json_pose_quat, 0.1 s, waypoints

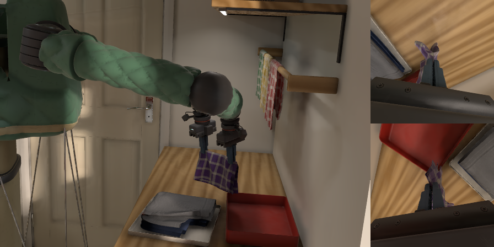R 754 -75 997, 13 5 -99, -86 -50 -14, 4. L 675 63 996, 13 5 -99, 86 50 14, 2. Base. Camera 251 -1641 1529, 19 95 -23, 98 -18 5
{"right": {"position": [0.754, -0.075, 0.997], "rotation": [0.054, -0.864, 0.498, -0.043], "gripper": 0.004}, "left": {"position": [0.675, 0.063, 0.996], "rotation": [0.043, 0.498, 0.864, 0.055], "gripper": 0.002}, "base": [0.000, 0.000, 0.000]}

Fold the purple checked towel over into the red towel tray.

{"right": {"position": [0.752, -0.101, 0.997], "rotation": [0.062, -0.842, 0.534, -0.051], "gripper": 0.007}, "left": {"position": [0.687, 0.042, 0.996], "rotation": [0.053, 0.534, 0.842, 0.062], "gripper": 0.005}}
